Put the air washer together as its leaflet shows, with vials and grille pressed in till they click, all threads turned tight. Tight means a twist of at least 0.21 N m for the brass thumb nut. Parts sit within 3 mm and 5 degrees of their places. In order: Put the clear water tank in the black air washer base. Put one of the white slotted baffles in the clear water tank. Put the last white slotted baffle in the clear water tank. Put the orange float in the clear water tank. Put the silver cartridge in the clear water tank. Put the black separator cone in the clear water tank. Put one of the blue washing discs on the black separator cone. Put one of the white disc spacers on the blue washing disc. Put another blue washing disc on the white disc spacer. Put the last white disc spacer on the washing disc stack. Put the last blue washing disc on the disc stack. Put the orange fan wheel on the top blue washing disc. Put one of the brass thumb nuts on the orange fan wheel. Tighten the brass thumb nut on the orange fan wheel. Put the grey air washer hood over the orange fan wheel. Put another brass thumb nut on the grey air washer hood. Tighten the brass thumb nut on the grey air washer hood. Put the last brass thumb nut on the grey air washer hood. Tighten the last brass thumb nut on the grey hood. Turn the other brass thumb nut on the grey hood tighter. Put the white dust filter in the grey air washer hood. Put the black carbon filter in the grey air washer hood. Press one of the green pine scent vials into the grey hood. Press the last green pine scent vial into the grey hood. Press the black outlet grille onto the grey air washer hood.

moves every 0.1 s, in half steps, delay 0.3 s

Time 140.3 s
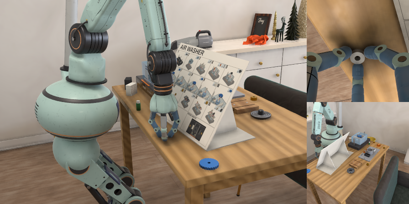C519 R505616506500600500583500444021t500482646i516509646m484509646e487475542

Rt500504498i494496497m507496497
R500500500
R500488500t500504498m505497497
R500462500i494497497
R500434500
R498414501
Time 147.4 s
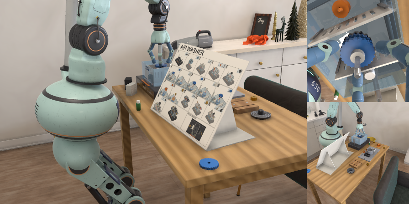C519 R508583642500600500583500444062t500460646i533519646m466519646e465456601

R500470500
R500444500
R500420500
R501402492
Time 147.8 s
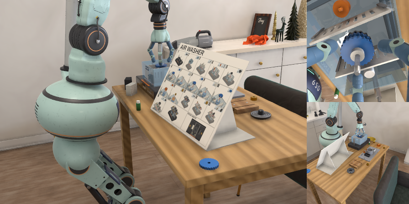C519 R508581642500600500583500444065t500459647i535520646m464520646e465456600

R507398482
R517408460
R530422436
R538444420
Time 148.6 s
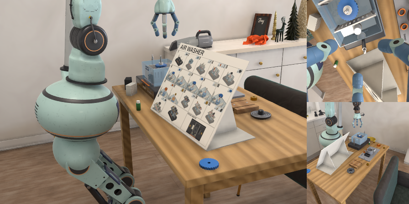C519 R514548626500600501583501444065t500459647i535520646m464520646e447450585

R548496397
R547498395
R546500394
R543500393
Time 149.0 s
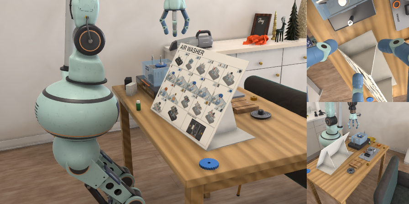C519 R524544605499600501583501444065t500459647i535520646m464520646e445450585

R537500393
R532498392
R528500390
R524500388
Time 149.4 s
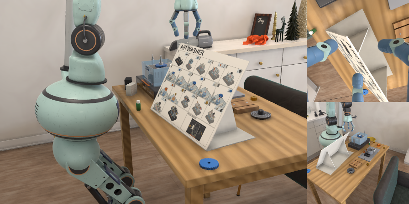C519 R534543580500600501583501444065t500459647i535520646m464520646e452451586

R518500387
R514500388
R510500386
R507500385
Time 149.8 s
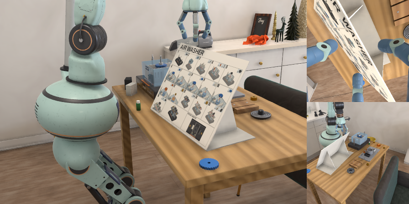C519 R538542559500600501583501444065t500459647i535520646m464520646e459452584

R504500388
R501500387
R498500387
R494500385
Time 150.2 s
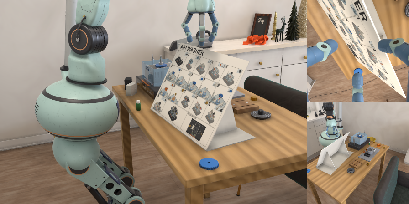C519 R540542535500600501583501444065t500459647i535520646m464520646e466455577

R491500387
R492500389
R491502390
R491510390
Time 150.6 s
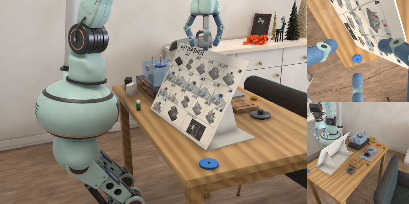C519 R539541511500600501583501444065t500459647i535520646m464520646e474459567

R491516390
R491526394
R493540396
R494558408
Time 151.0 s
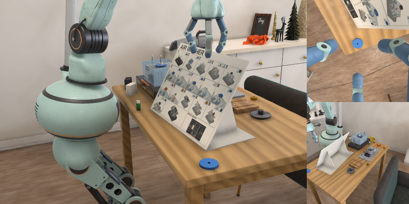C519 R537542487500600501583501444065t500459647i535520646m464520646e479465553

R494576422
R496590448
R499602468
R500608487
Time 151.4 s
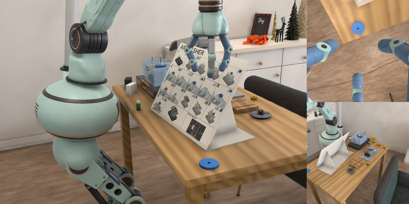C519 R535552466500600501583501444065t500459647i535520646m464520646e484477537

R502612499
R501608502499500498500
R501608502
R500600500
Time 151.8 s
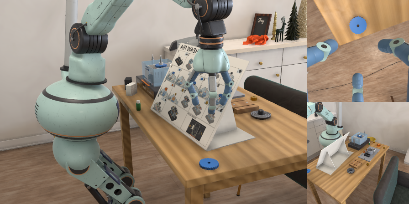C519 R534575459500600501583501444065t500459647i535520646m464520646e487486528

R500590500
R501566502
R501540502
R500518500
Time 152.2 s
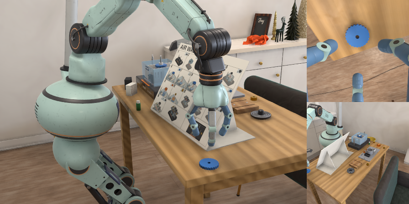C519 R535597459500600501583500444065t500459647i535520646m464520646e491494524

R500506500
hold
hold
R500510500
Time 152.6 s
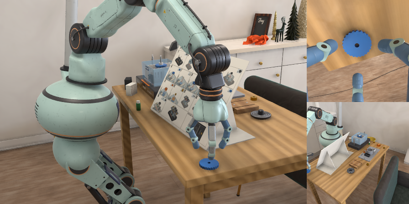C519 R535605460500600500583500444065t500459647i535520646m464520646e493499522

R497524500
R497536500
R500542500
R500536500
R500528500
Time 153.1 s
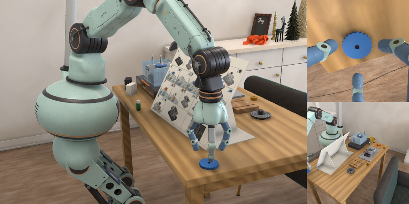C519 R534608460500600500583500444065t500459647i535520646m464520646e493500522

R500516500
hold
hold
Rt500505500i496498500m504498500
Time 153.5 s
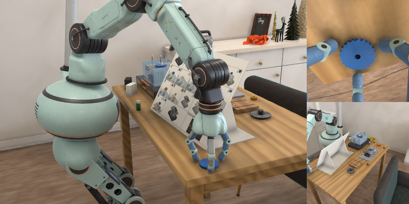C519 R534615460500600500583500444065t500459647i535520646m464520646e495504520

hold
Rt500505500
Rt500505500i496498500m504498500
Rt500505500i496498500m504498500
Rt500505500i496498500
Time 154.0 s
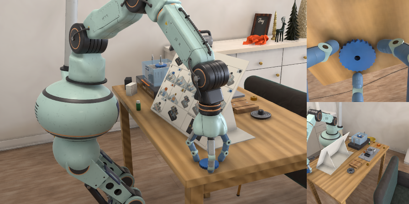C519 R534616460501600500583500444061t500462647i534519646m466519646e495504520

Rt500505500i496498500m504498500
Rt500505500i496498500m504498500
Rt500502499i498499499m502499499
Rt500504499i495497499m504497499
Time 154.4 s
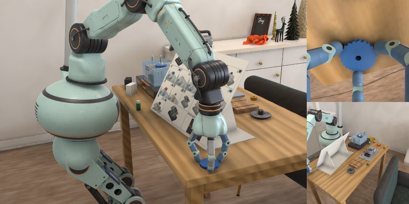C519 R534616460500600500583500444052t500467647i530517647m470517646e495504520

R500498500
R500484500t500504499m504498499
R500460500
R500432500
R500412500
R500400500
R499392498
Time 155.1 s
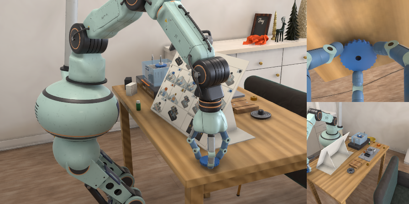C519 R534612460500600500583500444050t500468647i529517647m470517646e494502521

R497392500
R498392501
R500392500
R500392500
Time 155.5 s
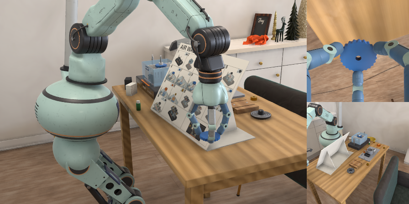C519 R534591460501600500583499444050t500468647i529517647m470517646e490491526

R501392502
R500396513
R499398528
R497410550
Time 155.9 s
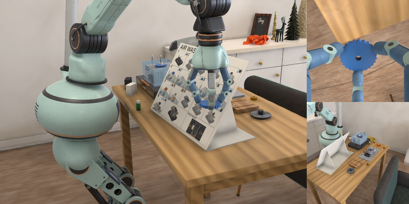C519 R534567460501600500583499444050t500468647i529517647m470517646e486484530

R498426571
R498446588
R497462597
R496476605
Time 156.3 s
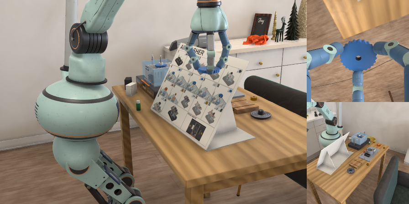C519 R534545466501600500583499444050t500468647i529517647m470517646e483476536

R497488607
R497496607
R497502607
R497504610
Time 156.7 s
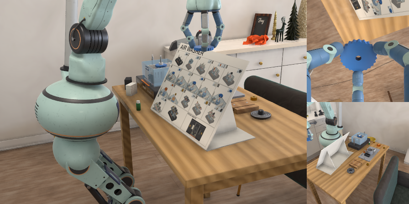C519 R534536487501600500583499444050t500468647i529517647m470517646e477464553

R497504607
R496506605
R496506605
R497506607
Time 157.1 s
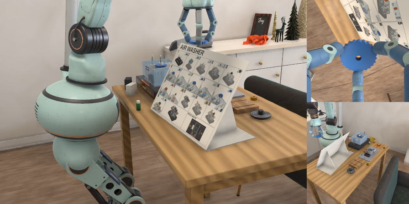C519 R533536510500600499583499444050t500468647i529517647m470517646e469457568

R498506608
R497506607
R497506607
R497506607
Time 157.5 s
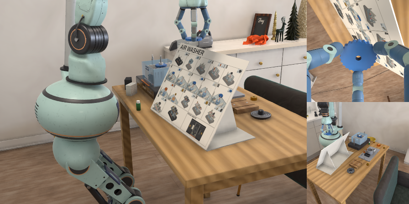C519 R532538534500600499583499444050t500468647i529517647m470517646e461453579

R498506608
R497506607
R497506607
R495506608
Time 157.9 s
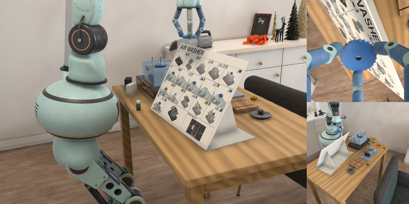C519 R532539557500600499583499444050t500468647i529517647m470517646e453451585

R493508608
R491508606
R491508606
R487510607
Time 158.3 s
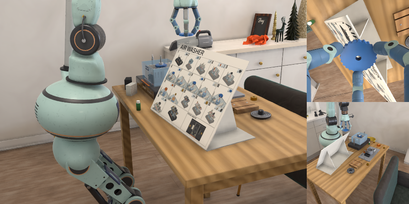C519 R531541581500600499583499444050t500468647i529517647m470517646e448450586

R483512605
R477514604
R472516603
R460522597
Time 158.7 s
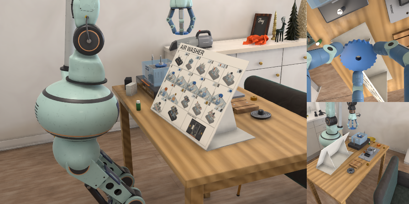C519 R529542604500600499583499444050t500468647i529517647m470517646e448450586

R445528588
R439540575
R440558564
R451574549
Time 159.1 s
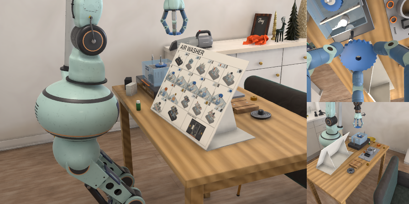C519 R522546625500600499583499444050t500468647i529517647m470517646e451451587

R468582531503500500500
R485572516
R495550506
R500526503
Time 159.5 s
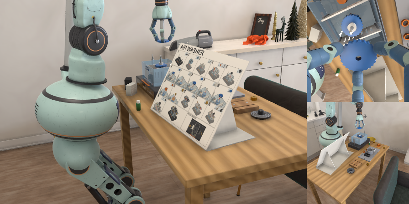C519 R510558639500600499583499444050t500468647i529517647m470517646e453451590

R500512500
hold
hold
hold
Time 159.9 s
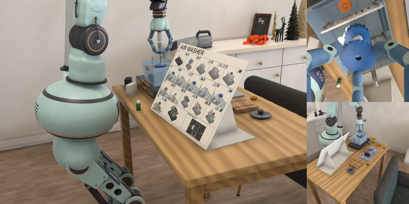C519 R508569642500600500583500444050t500468647i529517647m470517646e458453594

R500502500
R498506501
R498510501
R498512501
R500512500
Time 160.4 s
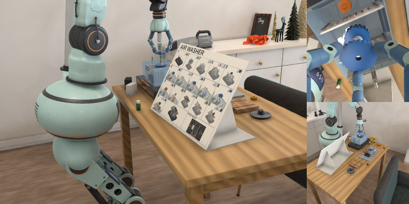C519 R508570642500600500583500444050t500468647i529517647m470517646e458453594

R500510500
R500510500
R500512500
R500512500
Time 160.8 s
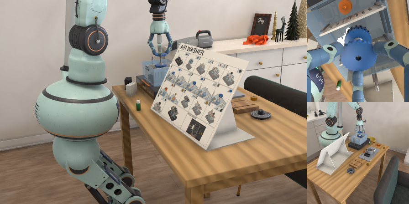C519 R507572642500600500583500444050t500468647i529517647m470517646e459453595

R500512500
R500512500
R500512500
R500510500
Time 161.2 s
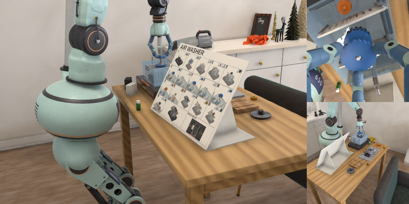C519 R507575642500600500583500444050t500468647i529517647m470517646e461454597

R500510500
R500512500
R500512500
R500510500
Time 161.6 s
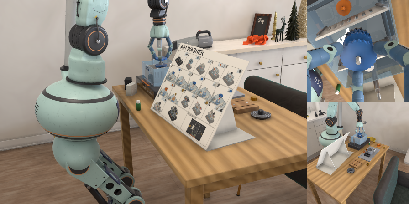C519 R507577642500600500583500444050t500468647i529517647m470517646e462454598

R500510500
R500508500
hold
R500502500
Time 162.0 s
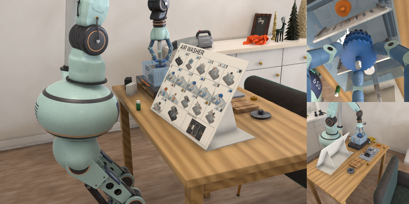C519 R507580642500600500583500444050t500468647i529517647m470517646e463455599

hold
hold
Rt500501500i498499499m502499500
Rt500501500i499500500m501500500
Rt500498500i502501500m498501500
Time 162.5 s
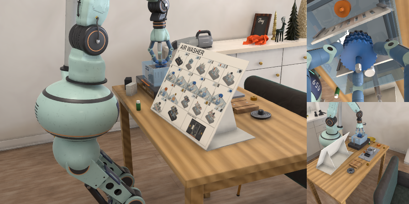C519 R507581642500600500583500444050t500468647i529517647m470517646e464455600

Rt500496500i504502500m496502500
Rt500491500i507504500m493504500
Rt500493500i505503500m496503500
Rm498501500
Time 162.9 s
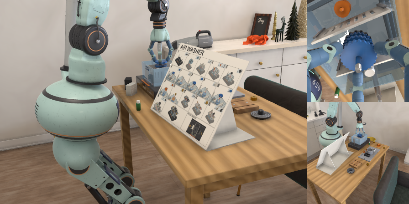C519 R507581642500600500583500444053t500466647i530518647m469518647e464455600

Ri501500500
R500494500
R500484500
R500464500
R500440500
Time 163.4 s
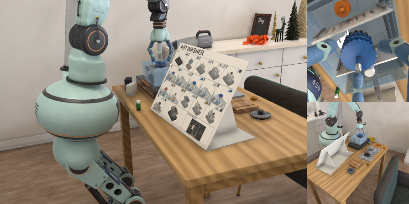C519 R507581642500600500583500444066t500459647i535521647m464521647e464455600

R514444512
R542476533
R565510551
R576530558
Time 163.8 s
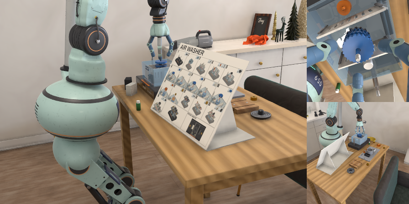C519 R507573642500600500583500444066t500459647i535520647m464520647e459453596

R576536558
R573538558
R571540559
R572544561
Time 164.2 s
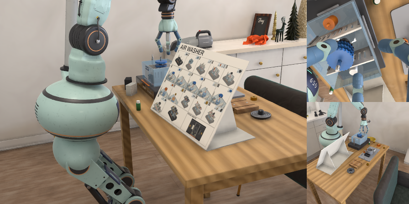C519 R522574653500600500583500444066t500459647i535520647m464520647e472460607

R571546562
R568548562
R564552562
R556556563
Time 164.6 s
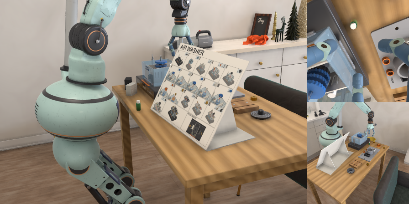C519 R537583665499600500583500444066t500459647i535520647m464520647e485473619

R548560561
R539560553
R527550537
R514538519
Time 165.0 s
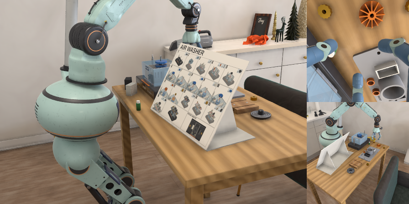C519 R549592677499600500583500444066t500459647i535520647m464520647e493485627

R506522508
hold
R500502500
hold
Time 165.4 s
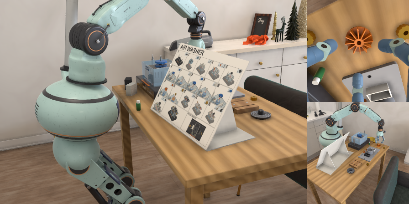C519 R555603685500600500583500444066t500459647i535520647m464520647e499498634

hold
R500512500
R500524500
R502536499
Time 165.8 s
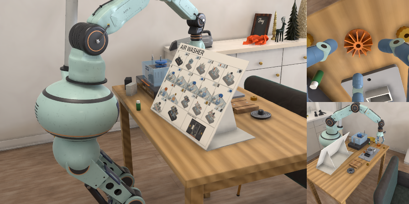C519 R556604685500600500583500444066t500459647i535520647m464520647e499499635

R503540500
R501536502
R500528500
R500516500
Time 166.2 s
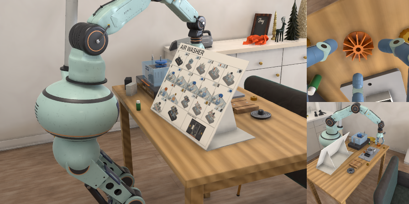C519 R556610685500600500583500444066t500459647i535520647m464520647e501502636

hold
hold
hold
Rt500511500i490495500m510495500
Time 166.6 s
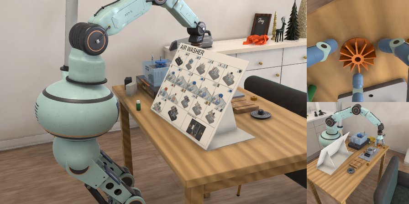C519 R556615685500600500583500444066t500459647i535520647m464520647e502505637

Rt500504499i496498499m504498499
Rt500504500i497498500m503498500
Rt500505500i496497500m504497500
Rt500505500i496498500m503498500
Rt500504500i496498500m504498500
Rt500503499i496498499m503498499
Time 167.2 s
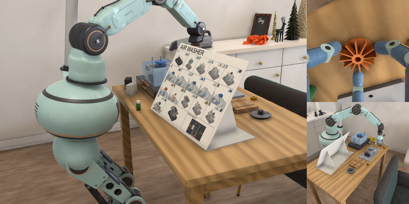C519 R556615685500600500583500444055t500464646i530518646m469518646e502505636

Rt500506498i493496498m507496498
R500494500t500507498i492495497m508495497
R500484500t500507498i492495497
R495464494m507496498
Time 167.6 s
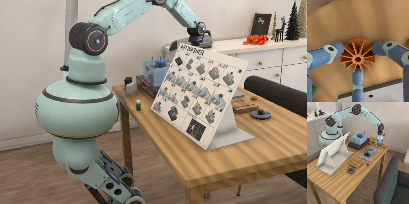C519 R556615685500600500583500444046t500469647i527516647m473516646e502505636

R487444482t500504499i495497499m505498499
R476428468t500503499i496498499m504498499
R465424456t500502500i497498500m503499500
R456426448t500501500i498499500m502499500
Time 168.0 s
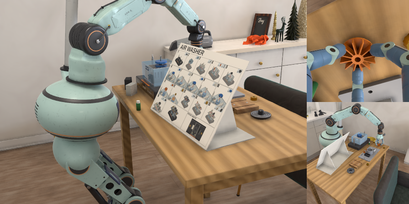C519 R556611685500600500583500444040t500472646i524514646m475514645e501502636

R451426444i499499500m501499500
R447428442t500501500
R444434444t500500499m501500500
R441436444t500499500i499500500
